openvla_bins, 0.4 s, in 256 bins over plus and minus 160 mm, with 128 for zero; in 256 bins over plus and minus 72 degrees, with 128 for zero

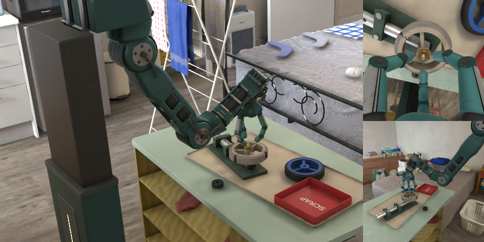R 228 58 1948, 7 91 40, 33 36 -87, 41, tips 0 -29 152, 25 14 152, -25 14 152. Base. Camera 998, -7 -91 -41

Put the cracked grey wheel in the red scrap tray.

129 142 135 128 128 128 72 128 128 128 128 128 128 128 128 128 128 128 128
